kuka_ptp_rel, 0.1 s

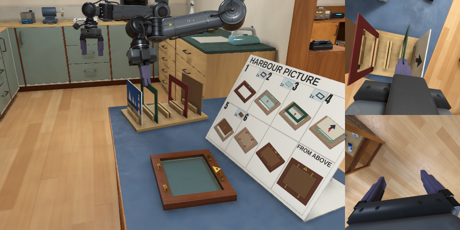R joints 4 -3 5 95 18 -95 122, 461 -269 992, 7 9 -99, 57 -82 -3, 94. L joints 10 27 -40 93 36 -99 85, 434 310 983, 4 43 -90, 100 -10 0, 2. Torso joints 673. Base. Camera 900 1295 1319, -46 -79 -39, -86 50 0

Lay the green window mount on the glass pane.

L: PTP_REL {A1 0.32, A2 0.89, A3 -0.09, A4 1.55, A5 -0.02, A6 -1.47, A7 0.03}
L: GRIP(0.2)
